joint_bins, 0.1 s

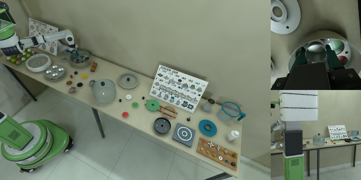R joints -47 61 87 90 -62 -92 -118, 806 -32 882, 0 0 -100, 97 -24 0, 52. Torso joints 485. Base. Camera -107 -1141 1977, 57 24 -79, 44 -90 4

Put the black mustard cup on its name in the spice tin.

128 127 129 127 129 129 129 107 128 128 128 128
